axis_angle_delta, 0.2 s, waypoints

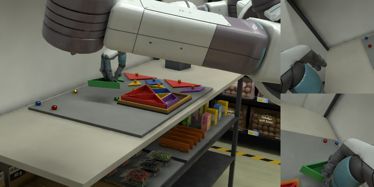R 658 -518 111, 4 2 -100, 85 53 4, 0, tips 21 48 153, 33 65 155, 9 66 154. L 596 -63 325, -1 0 -100, -100 0 1, 119, tips 22 14 152, 30 -130 154, 6 -130 154. Camera 279 1070 549, 15 -94 -30, -99 -17 2

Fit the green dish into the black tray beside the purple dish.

right position: -4.8 -0.7 -0.1; rotation: 0.05 -0.04 -1.00 8.2; thumb: 0.2 2.0 -0.7; index: -0.2 -1.1 -0.4; middle: -0.1 -1.0 -0.5
left position: 0.0 0.0 0.0; rotation: 0.31 -0.95 0.09 0.3
